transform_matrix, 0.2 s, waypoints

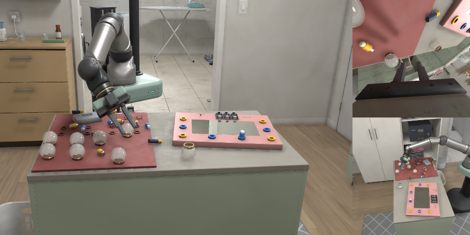R 723 -395 103, 66 20 -72, 17 90 40, 30. Base. Camera 1679 -988 563, -72 60 -35, 63 78 3
matrix: -0.732 0.169 0.660 0.723 0.388 0.900 0.199 -0.395 -0.561 0.402 -0.724 0.103; gripper: 0.030
base: 0.000 0.000 0.000

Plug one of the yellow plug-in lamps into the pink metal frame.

matrix: -0.759 0.019 0.651 0.692 0.141 0.980 0.137 -0.427 -0.636 0.196 -0.747 0.095
